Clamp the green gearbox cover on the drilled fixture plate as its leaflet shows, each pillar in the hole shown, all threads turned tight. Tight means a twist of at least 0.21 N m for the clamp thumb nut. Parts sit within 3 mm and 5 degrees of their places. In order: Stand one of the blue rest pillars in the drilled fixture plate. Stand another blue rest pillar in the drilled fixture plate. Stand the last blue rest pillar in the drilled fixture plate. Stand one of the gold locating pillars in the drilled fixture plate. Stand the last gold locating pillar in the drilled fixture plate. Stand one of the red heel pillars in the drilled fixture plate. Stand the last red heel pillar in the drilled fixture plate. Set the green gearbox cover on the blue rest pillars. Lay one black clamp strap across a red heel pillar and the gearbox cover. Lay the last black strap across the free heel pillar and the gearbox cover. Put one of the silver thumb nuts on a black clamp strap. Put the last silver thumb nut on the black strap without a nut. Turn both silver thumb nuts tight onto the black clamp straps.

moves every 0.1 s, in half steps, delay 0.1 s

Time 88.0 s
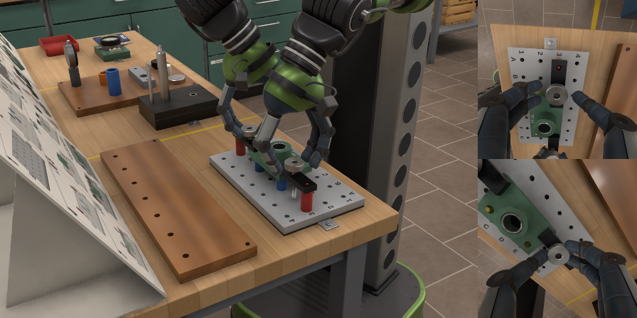C529 R498600450497600502401497517021t500481645i512518646m488519647e495537536 L514600419502600501411502455042t500530645i512471647m488471646e585541492

R498500501497582499500
R500500500500582500500
R500498500500580500500
R499498503500580500500
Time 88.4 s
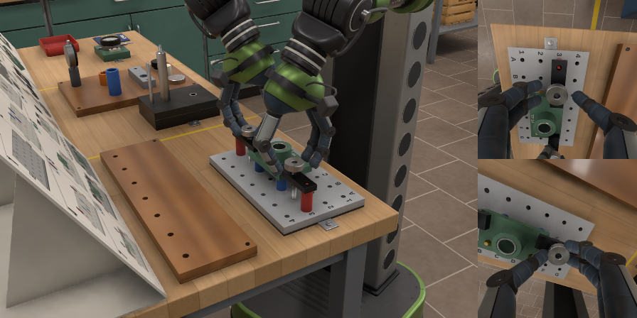C529 R498600450499600503420497560021t500480645i512518646m488518647e496539543 L514600419502600501411502455042t500530645i512471647m488471646e585541492

R499498503498580501500
R499500503498582501500
R498500501498580501500
R499498503497568499500
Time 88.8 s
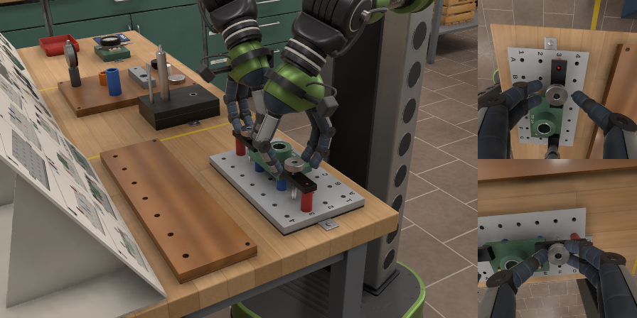C529 R498600450500600503457497590021t500480645i512518646m488518647e498540549 L514600419502600501411502455042t500530645i512471647m488471646e585541492

R501498502497552499500
R501498502498532501500
hold
hold
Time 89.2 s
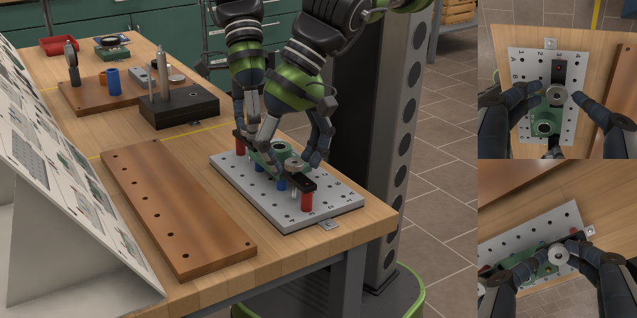C529 R498600450501600502485498599021t500480645i512518646m488518647e499541552 L514600419502600501411502455042t500530645i512471647m488471646e585541492

hold
hold
Rt500506498i500495499m500494498 Lt500509500i500492500m500491500
Rt500501500i500499500m500499500 Lt500517500i500483500m500483500
Rt500498500i500501500m500501500 Lt500518500i500482500m500482500
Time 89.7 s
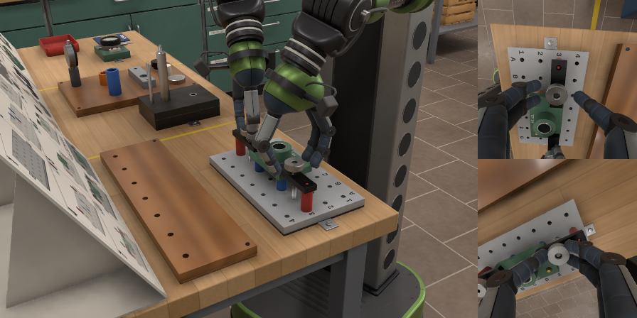C529 R498600450501600502486498599021t500480645i512518646m488519647e499541552 L514600419502600501411502455050t500534645i512467647m488467646e585541492

Rt500497500i500503500m500503500 Lm500488500
Rt500496500i500504500m500504500
Rt500493500i500508500m500509500
Rt500485500i500516500m500516499
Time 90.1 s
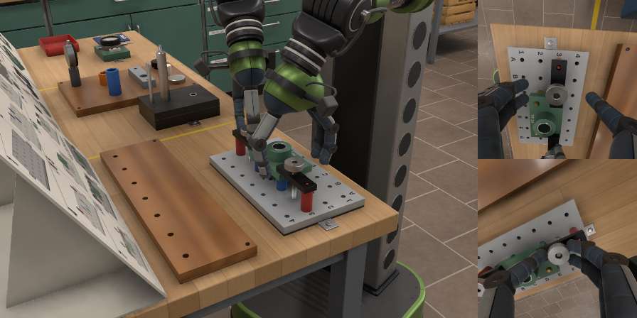C529 R498600449501600502486498599029t500476645i512522647m488523647e499541552 L514600419502600501411502455080t500549645i512452647m488452647e585541492

Rt500478500i500522500m500522499
Rt500480500i500520500m500520499
Rm500513500
Rm500506500
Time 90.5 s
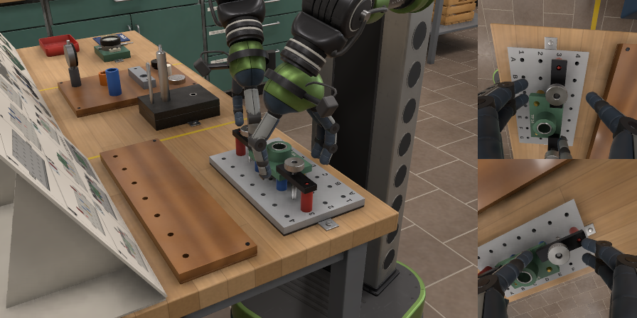C529 R498600449501600502486498599073t500454646i512544647m488545647e499541552 L514600419502600501411502455080t500549645i512452647m488452647e585541492

Ri500503500
R498498508500492500500 L508498505
R497496521497476502500 L518498510499500503500
R491496531496464500500 L527498516498500504500
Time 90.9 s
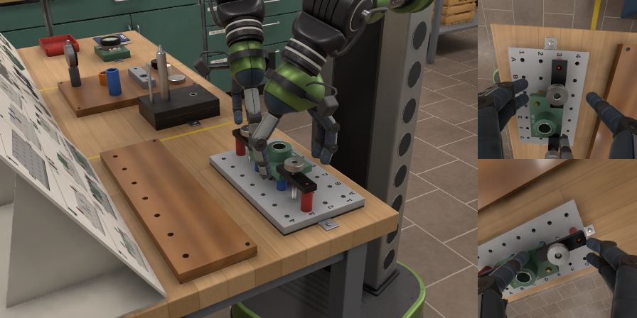C529 R498600450501600502484498599080t500451645i512548647m488548647e499541552 L515600419502600501410502455080t500549645i512452647m488452647e585541492

R489496535496456500500 L530498519
R484498531498454501500 L529498517
R483498525498452501500 L526500515
R473500514500452500500 L521500518
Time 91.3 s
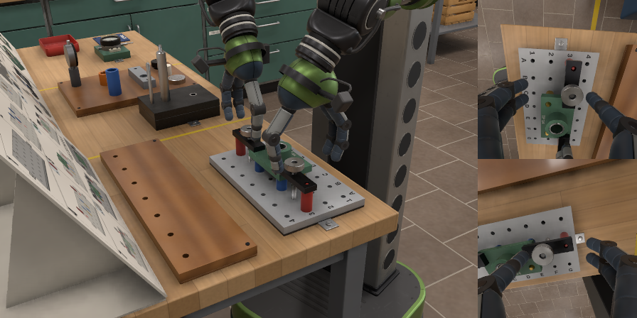C529 R496600455500600500459500591080t500451645i512548647m488548647e499541557 L520600422500600500410500455080t500549645i512452647m488452647e589540497

R464500503500452500500 L513500525
R456500494500452500500 L512500535
R454498491500452500500t500504500 L511500540t500496500
R458498493500452500500t500506501 L516500537t500493501
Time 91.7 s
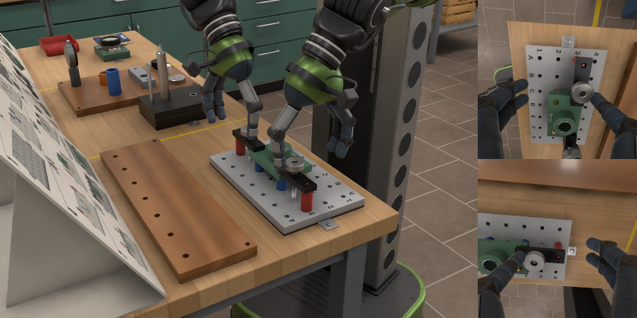C529 R490600455500600499435500576084t500446645i512548647m488548647e498541554 L522600425500600500411500455086t500555645i512452647m488452647e591539500

R465498496500452500500t500507501 L523500530t500491501
R472500501502454499500t500508501 L528500518t500490501
R480500505503452501500t500507500 L532500506t500490501
R489500509503452501500t500506500 L530500491
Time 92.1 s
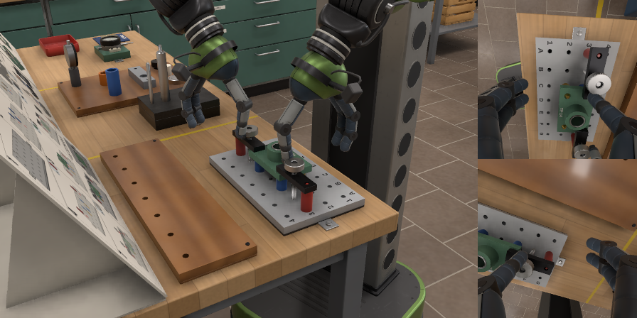C529 R484600454500600499417501556080t500451646i512548647m488548647e495540547 L525600430500600500410500456081t500550646i512452647m488452647e595538504

R496500512503452501500 L528500480t500495500
R507502515503452501500 L523498469t500499500
R510502513501450502500t500497500 L517498463t500503500
R515502509500450500500t500495500 L506500461t500505500
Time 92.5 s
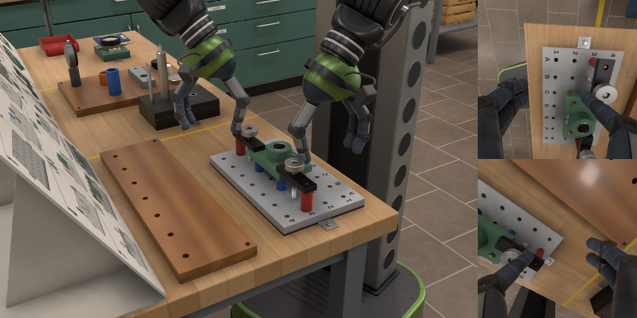C529 R482599455500600499405500531072t500458646i512548647m488548647e493539543 L529600427500600500410500456072t500541646i512452647m488452647e594538506

R519502505502450499500t500492500 L497500462t500507500
R521500496503452501500t500491500 L487500468t500509499
R522500491503454501500t500489499 L480500475t500512499
R523498484501462502500t500489499 L473500486t500514499
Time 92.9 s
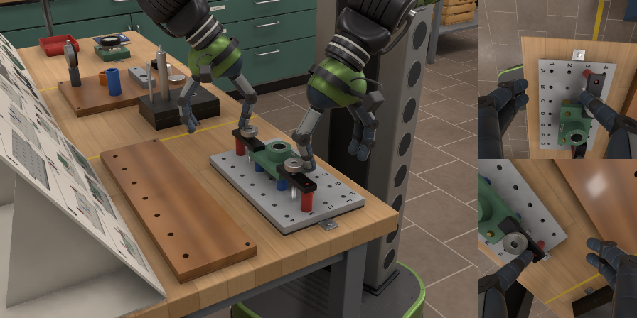C529 R485600456500600500400500503075t500456646i512548647m488548647e492538539 L529600421500600500410500455071t500540645i512452647m488452647e591539503

R523500481t500491499 L468500498t500515499
R520498478500490500500t500494500 L468498513t500513499
R515498474 L473498524
R509498469t500499500 L481498533t500503500
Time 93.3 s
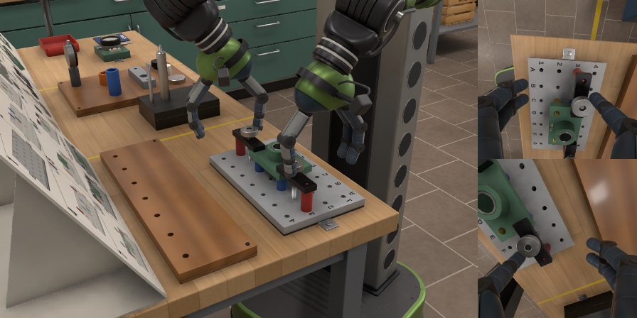C529 R489600452500600500401500489085t500445645i512548647m488548647e492537534 L524600420501600500411500455086t500555644i512452647m488452647e589539499

R502498466t500502500 L487500536t500499501
R493498466t500504500 L497500537t500497501
R485498469t500506501 L503500536t500494501
R476500477t500508501 L512498530t500493501
